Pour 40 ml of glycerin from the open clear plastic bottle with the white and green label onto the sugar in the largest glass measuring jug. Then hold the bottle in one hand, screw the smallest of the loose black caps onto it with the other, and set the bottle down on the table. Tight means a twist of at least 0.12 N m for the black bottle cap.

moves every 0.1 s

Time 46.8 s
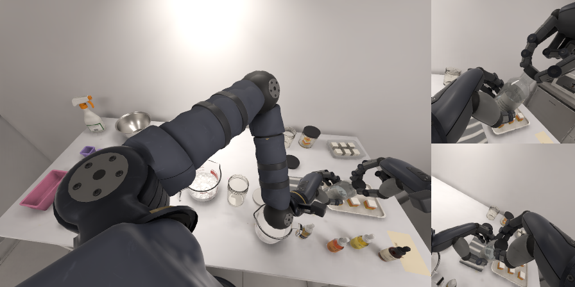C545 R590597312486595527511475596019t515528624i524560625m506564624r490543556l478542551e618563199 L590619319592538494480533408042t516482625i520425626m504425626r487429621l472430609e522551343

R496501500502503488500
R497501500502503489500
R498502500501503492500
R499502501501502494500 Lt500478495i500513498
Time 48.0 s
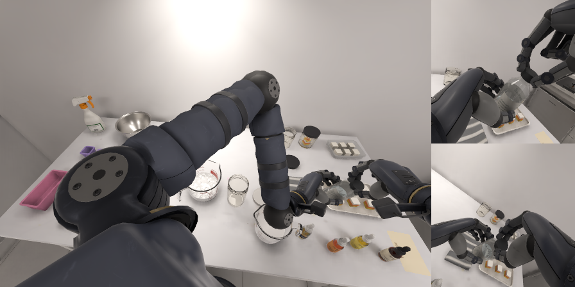C545 R590599313505595530511470595019t515528624i524560625m506564624r490543556l478542551e618565202 L590619319592538494480533408042t516482625i521424626m504425626r487429621l472430609e522551343

hold
hold
R500500500500503501500
R499500500501521506500t502523493i499493498m499486494
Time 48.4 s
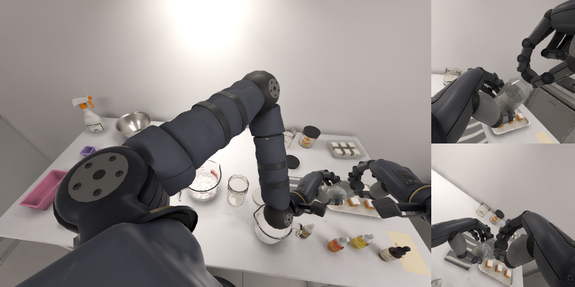C545 R590599313505595530513470594019t515528624i524560625m506564624r490543556l478542551e618565202 L590619319592538494480533408042t516482625i521424626m504425626r487429621l472430609e522551343

R499500501502541513500t502524492
R499499502503550516500t502526491i498492497m499484493
R500500502502552516500t503529489i498490496m499483492
R500500501502553516500t503533487i498488496m499481491e484498551
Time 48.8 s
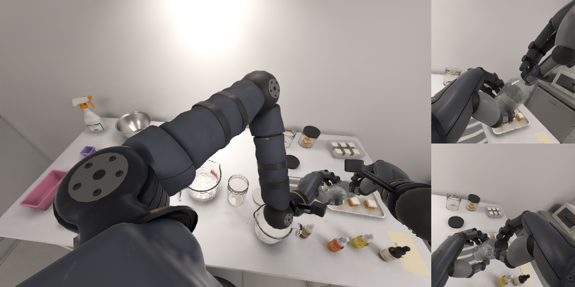C545 R590599313504595530574477563018t515528624i523559624m505564624r490543556l478542551e613573216 L590619319592538494480533408042t516482625i521425626m504425626r487429621l472430609e522551343

R499500501502553516500t504534486i498488496e487476549
R500500500502552516500e485463548
R500500500501552516500e484460542
R500499500501552516500e481463538
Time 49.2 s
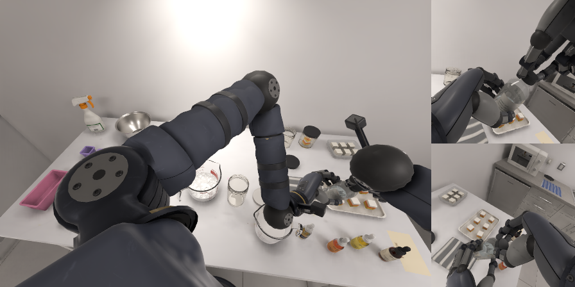C545 R590599314504595530600498492017t516530624i524559625m504564624r490543556l478542551e607560234 L590619319592538494480533408042t515482624i521425626m504425626r487429621l472430609e522551343

R500499499502553516500e482467531
R500500499502553516500
R500500499502552517500t501532486i498487495e484468518 Le500499500
R500500499502551517500e486457514
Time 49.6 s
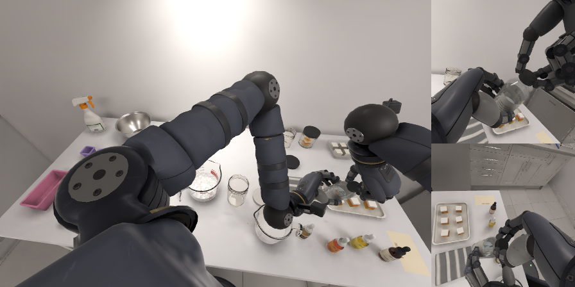C545 R590600313505595530563520425017t516530624i524559625m504564624r490543556l478542551e600549245 L590620319592538494480533408042t514482624i521425626m504425626r487429621l472430609e522551343

R501498499503552516500e489465508 Lt504477495i500513497
R500499499503551517500i497488495m502480490e495486503
R500499500503551517500
R500501499503551517500 L500500499501500500500
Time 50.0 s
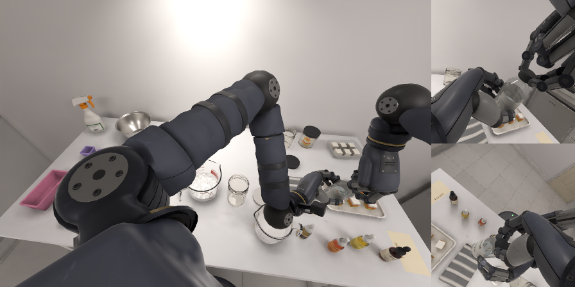C545 R591600313505595530487530406017t514530624i525558624m508565625r490543556l478542551e598541247 L590619319592538494480533408042t517482624i521424626m504425626r487430621l472430609e522551343

R500501499503551516500
R501501499503551516500
R500500499503551516500t507532486i497490496m496478489
R499500499503551516500 Lt500479495i500515497m499508497
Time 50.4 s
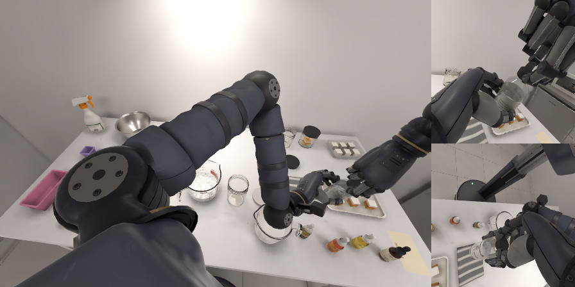C545 R591600313505595530420522445017t511530624i525557624m509566625r490543556l478542551e605548238 L590619319592538494480534408042t518481624i521424626m504425626r488430621l472430609e522551343

R499501499503551516500
R499501499503548515500t508532486
R499500499503544514500t507529489i497490497m498479490
R499500500503540513500t508532487i497489496m498477489 Lt498479495m501507498
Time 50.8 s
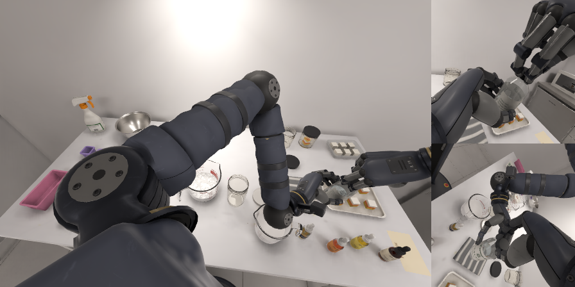C545 R590600313505595529401502513017t513530624i524558624m507566625r490543556l478542551e614553221 L590619319592538494480534408042t518481624i521423626m503425626r488430621l472430609e522551343

R499500501502536512500t508532486
R499500501502532511500m498477488
R499499501502528509500t510532486i498492497m497476488
R500499501502524507500
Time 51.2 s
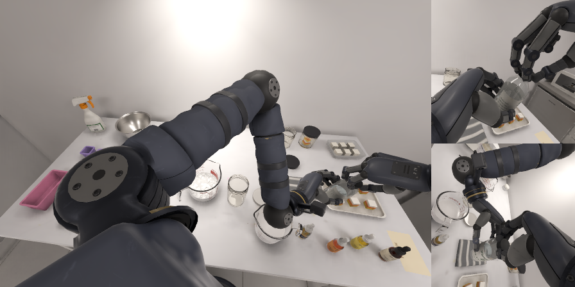C545 R590600313505595529419487557015t510530623i523554623m504566625r490543556l478542551e617553209 L590619319592538493480533408042t518481624i521423626m503425626r487430621l472430609e522550343

R500499501502519506500
R500499501501511504500t513533486i499496498m504477489 Lt497481496i500517497m501509498
hold
Rt508531487i499493497m506477489
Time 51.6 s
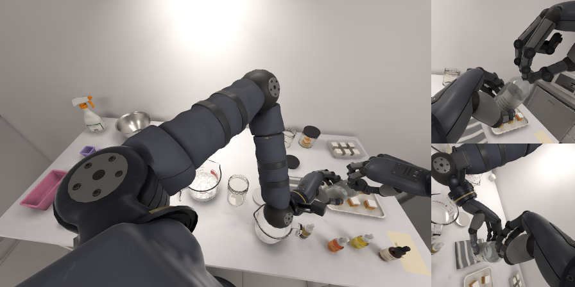C545 R590600313504595530431481570000t520546619i522555623m502551619r490543556l478542551e618551206 L590619319592538493479533408042t516482624i521424626m503425625r487429621l472430609e522550343

Rt499519490i498487495m503494499 Lt498478495i500514497m500506498
Rt499515492i498484494m502500503
Rm501500502 Lt503476495i500511497m500505499r500502500
hold
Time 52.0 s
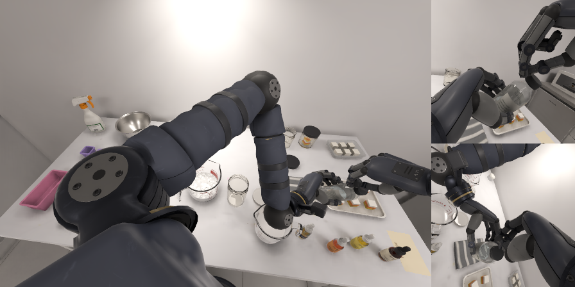C545 R590600313504595530431481570000t518550618i524555624m505546619r490543556l478542551e618551206 L590619319592538494480534408042t512483624i522426626m503426625r487428621l472430609e522551343

Rm500498499
Rt497488506i499500501m501510506r500497510l501497509 Lt505476495i499511498
Rt497490506i499498501
Rt497492506i499497501
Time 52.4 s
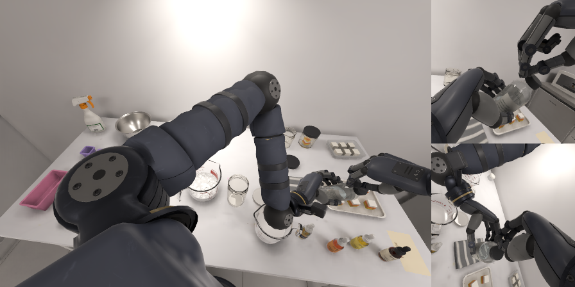C545 R590600313505595530431481570000t517548620i524556626m506551622r490540564l479539558e618551206 L590619319592538494480534408043t513483624i522426626m503426625r487428621l472430609e522551343

Rt498495504i499494500m500506503 Lt506476495
Rt499497502i499496499m500500501
Rt501512495i497490496m499491497r500501498l500500498
Rt503525487i496484493m499484493r500500497l501500497
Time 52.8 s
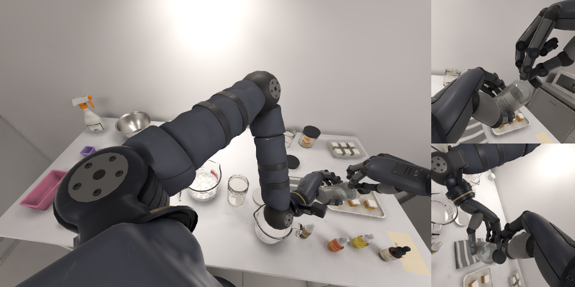C545 R590600313505595530431481570000t515545623i524552626m506554625r490540566l479539559e618551206 L590619319592538494480534408042t515483625i521425626m503426625r487428621l472430609e522551343

Rt505531482i495481491m499483491r500500497
Rt505529483r500500497l501501497
Rt503521489i495487494m499489494r500500497
Rr500500497l500500498
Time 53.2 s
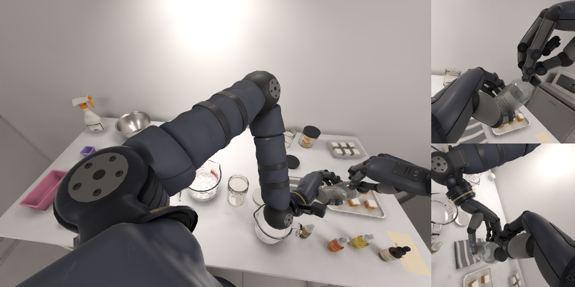C545 R590600313505595530431481570000t515550621i524550625m506550624r490540562l479540556e618551206 L590619319592538494480534408042t516483625i521425626m503426625r487429621l472430609e522551343

Rt504524486i495485493m499488493r500500497l500500498
Rt504526484i495482491m497487492l500500498
Rt503524487i495482492m497488493r500501497l500501498
Rt502517492i497486494m497491496l500501498
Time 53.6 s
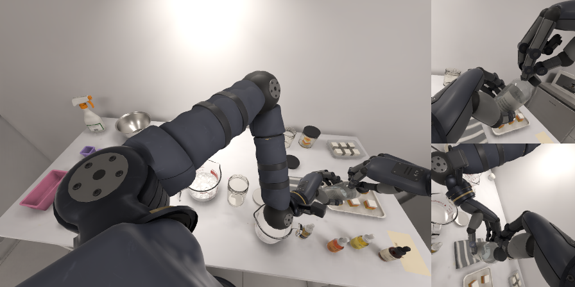C545 R590600313505595530431481570000t516550621i525551625m507550624r490540558l479540553e618551206 L590619319592538494480534408042t516483625i521425626m503426625r487429621l472430609e522551343

Rt502516493m498492496r500501498l500501498
Rt502518491i494488495m499490495r500501498
Rt503522488i494487494m500489493l500501499
Rt504525485i494485492m501488492r499502499
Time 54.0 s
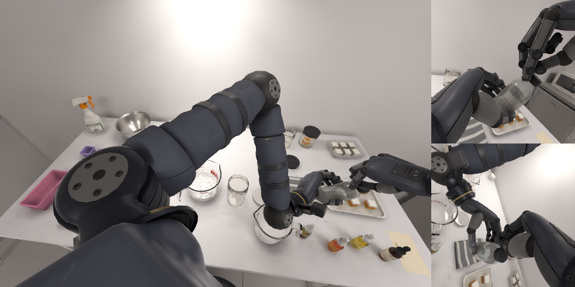C545 R590600313504595530431481570000t514551621i523549625m503549623r490542556l478541551e618551206 L590619319592538494480534408042t516483625i521425626m503426625r487429621l472430609e522551343

Rt505525484i495483491m501488492
Rt504522486i496484492m499489493r499501499l500501499
Rt502514492i497490496m499492496r500501498l500501498
Rt499506496i499494498m498496499
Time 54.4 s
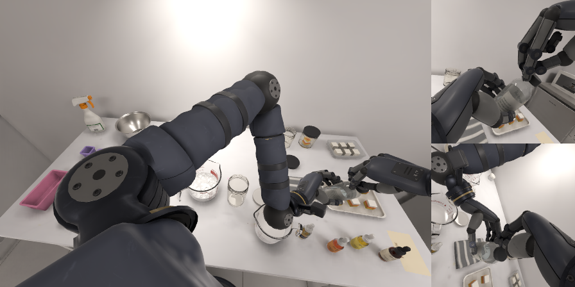C545 R590600313505595530431481570000t516552621i524549625m507550624r490543555l478543550e618551206 L590619319592538494480534408042t516483625i521425626m503426625r487429621l472430609e522551343

Rt498497500i500498500m498501501r500501498l500501498
Rt498493501i501501500m500503502r500501500l500500501
Rr500499503l501498503
Rm500503502r500499505l501498504
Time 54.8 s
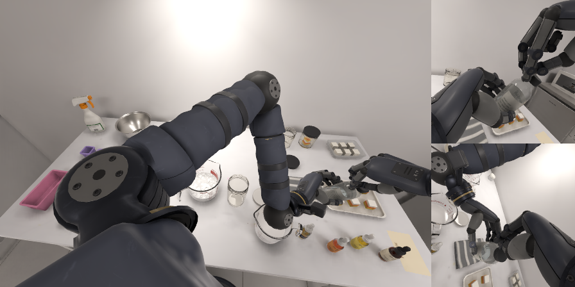C545 R590600313504595530431481570000t515549620i526550625m505549624r490543555l478543550e618551206 L590619319592538494480534408042t516483625i521425626m503426625r487429621l472430609e522551343

Rr500498504l501498504
Rt497495501m500503502r500499503 Lt502477495i499513497
Ri500501501l501499502
Rr500500501
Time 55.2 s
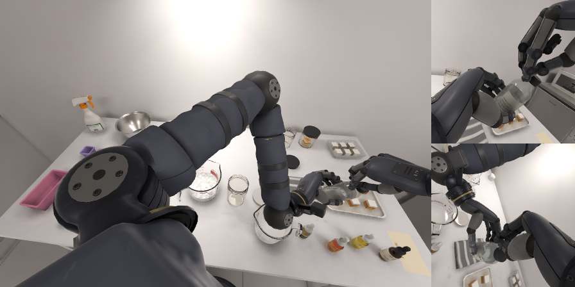C545 R590600313505595530431481570000t515549620i526550625m505549624r490542559l478540554e618551206 L590619319592538494480534408042t516483625i521425626m503426625r487429621l472430609e522551343

Rm499504502r500500501
hold
Rt498496501
Rt499506497i498495498m500498498
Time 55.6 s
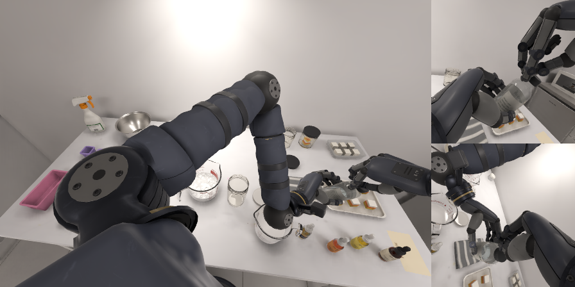C545 R590600313505595530431481570000t514548620i526551626m504551626r490542560l479540555e618551206 L590619319592538494480534408042t516483625i521425625m503426625r487429621l472430609e522551343

Rt502517492i496489496m500491495
Rt504527485i495485492m500486490r500500498l500501499
Rt504525486i494486493m501486491r500501497l500501498
R500498499t503517491i498490495m501489493r500500498l500500499
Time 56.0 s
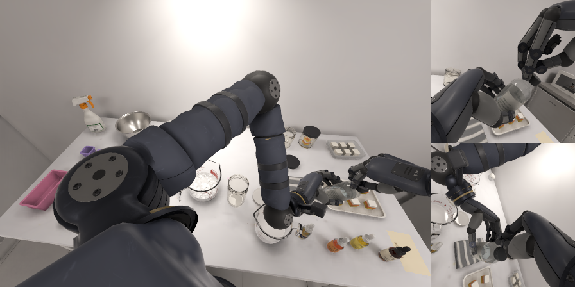C545 R590600313505595530431481570000t515554618i521549625m506551624r490542559l478541553e618551206 L590619319592538494480534408042t516483625i521425625m503426625r487429621l472430609e522551343

R499495498t501495501i502503500m499504499r500500502l500500502
R500492497500499500500t499471506i502520502m500520502r500499504l501497503
R501490496501495499500t497466506i500528502m499525503l500499505
R502491497501490499500t499467506i501527502m500522503
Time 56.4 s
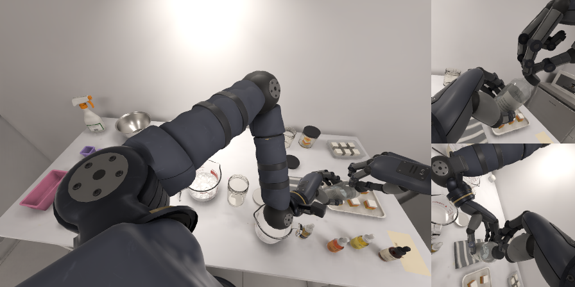C545 R590597312504595530429481568013t515537622i525564627m506566625r490541562l479539556e618550205 L590619319592538494480534408042t516483625i521425625m503426625r487429622l472430609e522551343

R503496498501486499500t499478501m500512500r500500502l500501503
R505499499501484499500i499504499 Lt501477495m501504499r500502500
R505500499501483499500t500494500r500500502l501500501
R504500499502482499500r500500502
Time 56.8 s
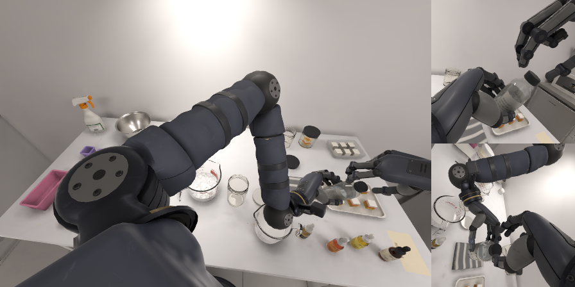C545 R592596311498595532415482549047t514516623i525577626m506578626r490541564l478540559e618555208 L590619319592538494480534408042t516483625i521425625m504426626r487429622l472430609e522551343

R504500499502482499500t501500501m500499500
R504500499501482499500 Lm500505499r500503499
R505500499501482499500i499500500r500499501
R505501500501483498500
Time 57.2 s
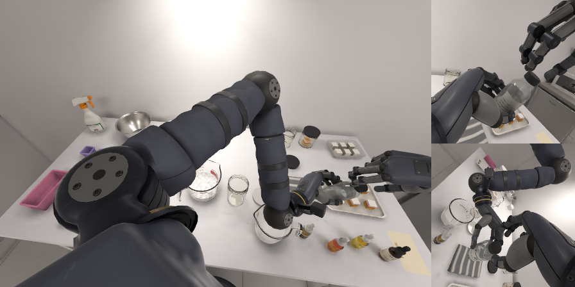C545 R594596311491594533405482524046t515516624i524577626m506577625r490541565l479539559e616558215 L590619319592538494480534408042t516483625i521425625m503426626r487429622l472430609e522551343

R505500500501483498500
R504500500501483498500
R504500500502483499500
R504500499501486499500
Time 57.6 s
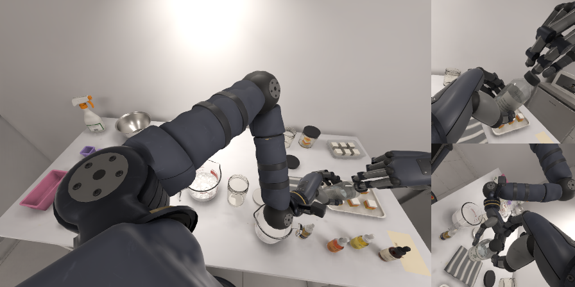C545 R595596311484593532401484498046t515516624i523577626m506577625r490540566l479539559e613558223 L590619319592538494480534408042t516483625i521425625m503426626r487429622l472430609e522551343

R503500499500491499500
R502500500500495499500
hold
hold
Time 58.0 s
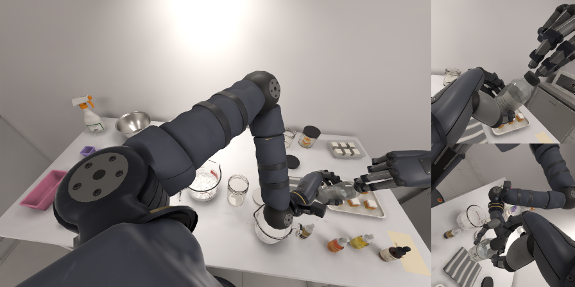C545 R596596311482593531402485489046t515516624i523577626m506577625r490540566l479539559e612558227 L590619319592538494480534408042t516483625i521425625m503426626r487429622l472430609e522551343

R500499499500500500500
hold
hold
R499500500
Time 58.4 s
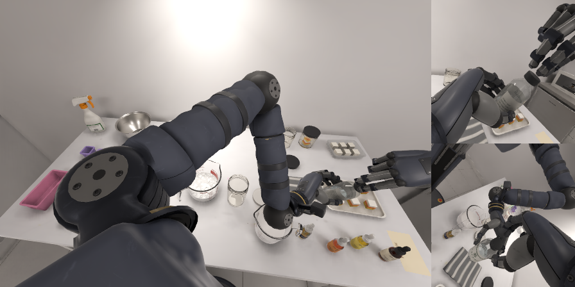C545 R596596311482593531402485489046t515516624i523577626m506577625r490540566l479539559e612558227 L590619319592538494480534408042t516483625i521425625m503426626r487429622l472430609e522551343

hold
Rt500501500i500499500m500499500
R499501500500500499500
R498503501500501498500i500498500m500498500
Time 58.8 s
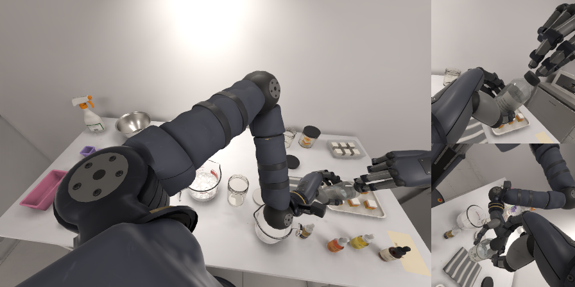C545 R596596311482593531402485489045t515517624i523577626m506576625r490540566l479539559e612558227 L590619319592538494480534408042t516483625i521425625m503426626r487429622l472430609e522551343

R496504501500501496500t500503500i500497500
R494506502500501495500t500501500
R494507502500501496500t500503500i500497500m500498500
R496508503499501498500t500501500i500500499m500499500
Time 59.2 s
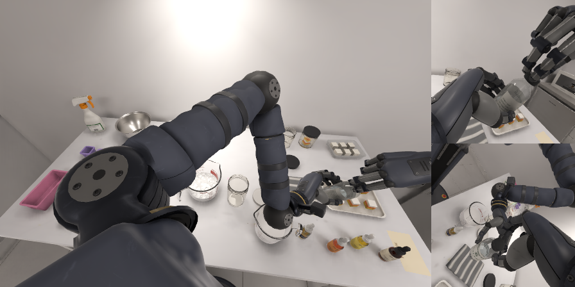C545 R594599312489594531401491491041t515518624i523574626m506575625r490540566l479539559e612557226 L590619319592538494480534408042t516483625i521425625m503426626r487429622l472430609e522551343

R498506502t500501500
Rt500501500i500498500m500498500
R500501500t500505500i500496500m500495500
R500502500m500495500
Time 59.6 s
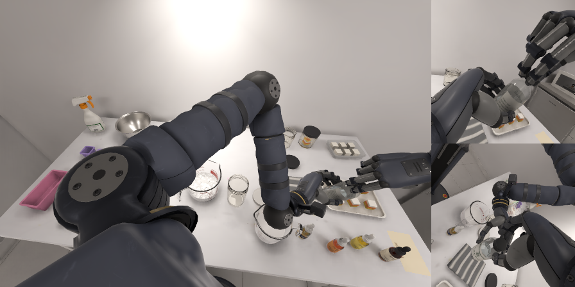C545 R594601312489595530401491491037t515520624i523572625m506572625r490540566l479539559e612558227 L590619319592538494480534408042t516483625i521425625m503426626r487429622l472430609e522551343

R499503501t500505500i500495500m500495500
Rt500504500m500495500
R500500500t500504500i500496500m500495500
Rt500504500i500495500m500495500
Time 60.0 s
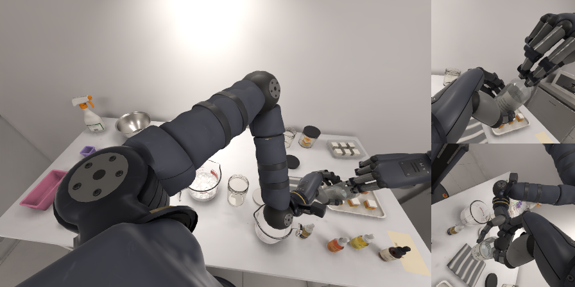C545 R594602313489595530401491491025t515526624i523567625m506565626r490540566l479539559e611558227 L590619319592538494480534408042t516483625i521425625m503426626r487429622l472430609e522551343

Rt500505500m500495500
Rt500499500i500495500m500500499
Rt500510498i500497499m500495498
Rt502524492i499491497m500489495r500500498l500500498
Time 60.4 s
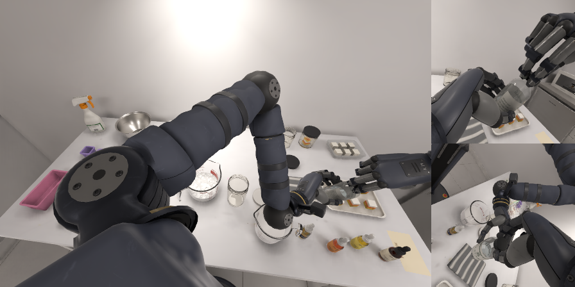C545 R594601313489595530401491491023t515526625i524563626m506564625r490540566l479539559e611558227 L590619319592538494480534408042t516483625i521425625m503426626r487429622l472430609e522551343

Rt503533487i498487495m500485493r500500497
Rt503526491i498489496m500487495l501500497
Ri498487496m499486494r500500497
Rr500500497l501501498
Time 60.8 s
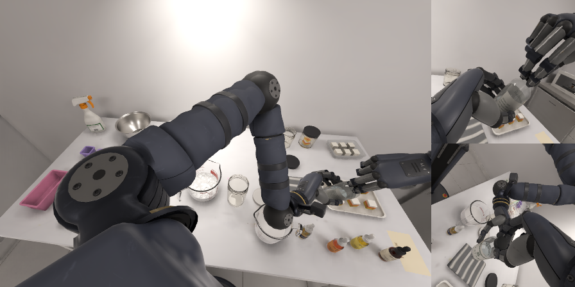C545 R594602313489595530401491491020t515529624i524563625m507563625r490540563l479539557e611558227 L590619319592538494480534408042t516483625i521425625m503426626r487429622l472430609e522551343

Rr500500497l500500498
R499500500500502501500
R499500500499510503500r500500497l500500498
R500500499498518505500
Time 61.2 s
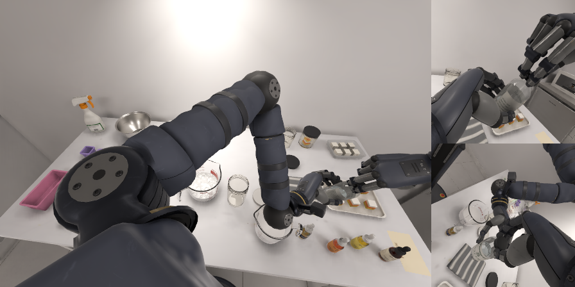C545 R594602313489595530401489497019t515529624i524563625m506563625r491540560l479540554e612559225 L590619319592538494480534408042t515483624i521425625m503426626r487429622l472430609e522551343

R500499499498521507500t504528490m500486494l500501498
R500499499498520507500t506531488i497486495m499484493r499501498l500501498
R500499499498518506500t508534485i497485494m499481491
R500500500499515505500t510535484i497484493m499479490r500501499
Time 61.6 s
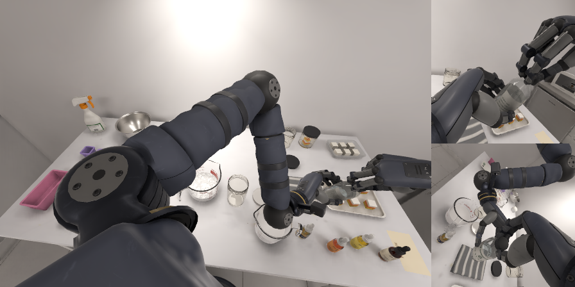C545 R594601313489595530405481526019t510530624i524562625m506564626r490541557l479541552e615561217 L590619319592538494480534408042t515482624i521424625m503425626r487429621l472430609e522551343

R499500501500509503500t512535484r500502499l500501499
R500499500500503501500t514535485
hold
Rt515536484i496486494r500501500
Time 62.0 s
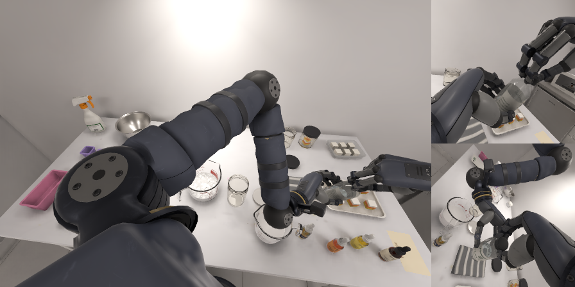C545 R594601313489594531408478533018t509529624i525560624m509564626r490542556l478542551e616561215 L590619319592538494480534408042t516482624i521424625m503425626r487429621l472430609e522551343

hold
Rt517536483m496478489
hold
hold
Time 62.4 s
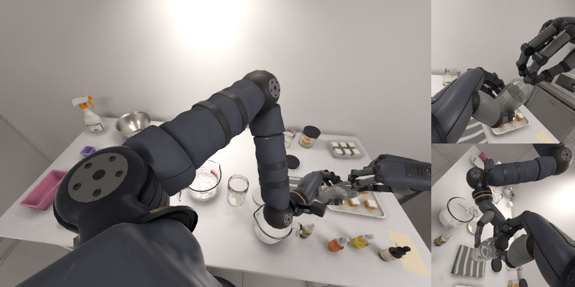C545 R594601313489594531408478533018t511530624i524562625m503563625r490543556l478542551e616561215 L590619319592538493480534408042t515481624i521424625m503425626r487430621l472430609e522550343

Rt515535484i496482493m502481491
hold
hold
hold
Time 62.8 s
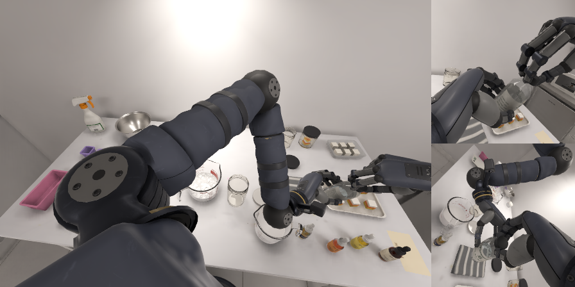C545 R594601313489594531408479533019t515530624i524563625m506564626r490543556l478542551e616561215 L590619319592538493479534408041t515481624i521424625m504425626r487430621l472430609e522550343

hold
hold
hold
R500500501497501500500 L502500500497499499500
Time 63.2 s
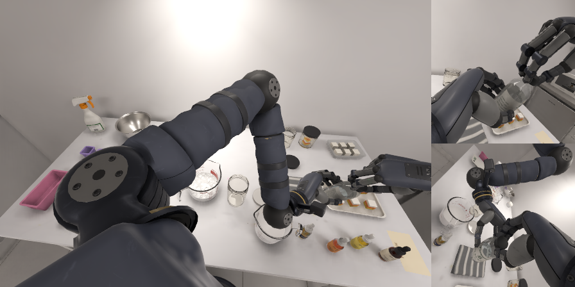C545 R594601313489594531408479533019t515530624i524563625m506564626r490543556l478542551e616561215 L590619319592538493479534408041t515481624i521424625m504425626r487430621l472430609e522550343

R502499502494501499500 L503501499494499498500
R504499505490501498500 L505502498490499498500
R505500507487501498500 L507503498487499498500t505479496i500514498
R505499508486501498500 L507502498486499497500
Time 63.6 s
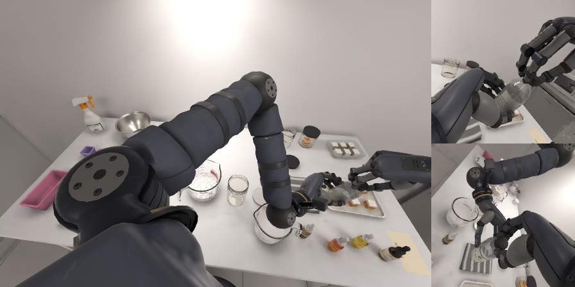C545 R596602314491598518408485535019t515530624i524563625m506564626r490543556l478542551e613557223 L592620318593535489480521404042t514481624i521424626m504425626r487430621l472430609e521552345

R505499507486501498500 L507501497486499497500
R504499505489501498500 L506501497489499498500e494506505
R502500503492501498500 L504501498493499499500t503484497i500511498m500505499e493509505
R501499501 L502500499497500499500t501495500i500504500m500502500r500501500
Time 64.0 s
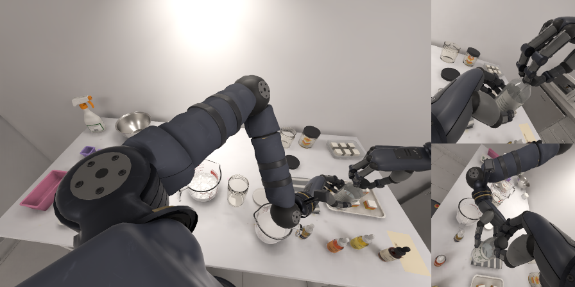C545 R598602316494600501407494537019t515530624i524563625m506564626r490543556l478542551e609554233 L595621316594530484481506402042t515481624i522424626m504425626r487430621l472430609e518555347

R500499500 Lt500501500i500499500m500499500r500499500l500499500
Lt500502500i500498500m500498500r500497500l500497500
Rt502534485i497478491m500485492 L500499499500499500500t501505500i500496500m500495500r500495500l500496500
Rt492526490i498481493m500495497r499501499 L500500499t501505500i500495500m500495500r500495500l500495500
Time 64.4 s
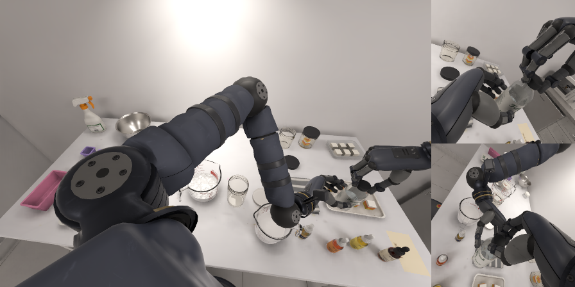C545 R598602316495600500407495538013t532531623i522565626m506554622r490543556l478542551e608554233 L595621317594529483481505402046t514483624i522422626m504423626r487427621l472427609e517556347

Rt487522493i499482494m500499500 Lt501509500i499492499m500492499r500488500l501488500
Rt486523492i498483494 Lt500506500i499494499l501490500
Rt488524492m500496498 Lt500504500
Ri498484494m500492496 Lm500499500l500496500
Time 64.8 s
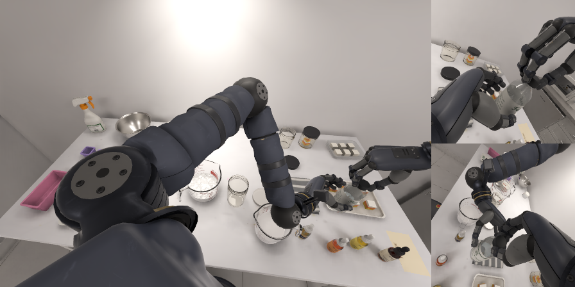C545 R598602316495600501408495538019t520529624i523565626m506561625r489544555l478542551e609554233 L595621317594529484481505402061t515491624i521415625m503415625r487416621l473416609e518556347

Rt497524491m500489495 Li500501500
Li500501500
hold
hold
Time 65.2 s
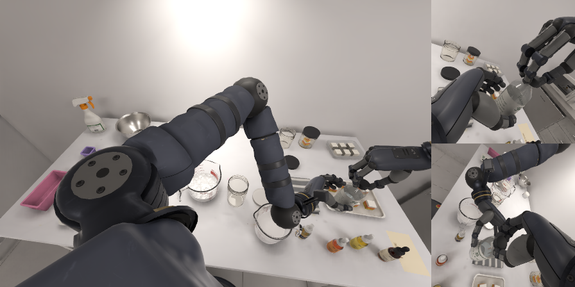C545 R598602316495600501408495538019t517529624i525563625m506562625r489544555l478542551e608554233 L595621317594529484481505402061t515491624i521416625m503415626r487415621l472413609e517556347

Rt501526490m500488494
hold
Rt501528489m500487494
Rt501529489i497485495
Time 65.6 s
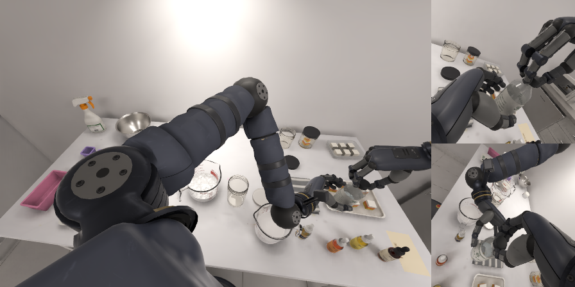C545 R598602316495600501408495538019t517529624i525563625m506562625r489544555l478542551e608554233 L595621317594529484481505402061t515491624i521416625m503415626r487415621l472413609e518556347

hold
Rt501530488i496484494m499486494
Rt501531488
Ri497483494
